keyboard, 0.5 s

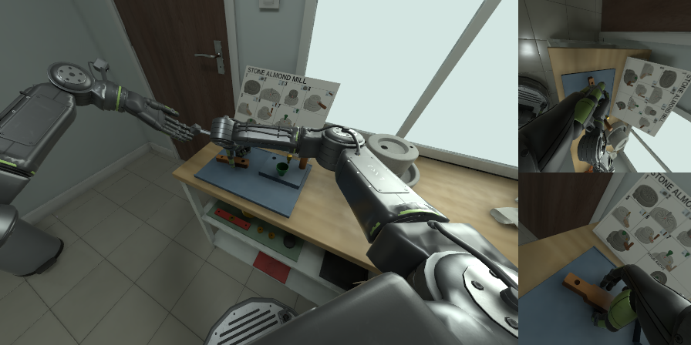R -90 445 513, -5 100 3, 28 -2 96, 50, tips 15 14 124, 24 79 125, 6 79 125, -10 40 66, -22 39 59. L -208 216 479, 96 -4 28, 3 -96 -27, 30, tips 56 -104 75, 27 -144 97, 4 -154 102, -18 -145 97, -40 -124 85. Base. Camera 478, 0 71 70, 100 0 0

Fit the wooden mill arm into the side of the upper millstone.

R> f3 x6 thumb 0 4 1 index 0 -5 0 middle 0 -5 0 L> x1
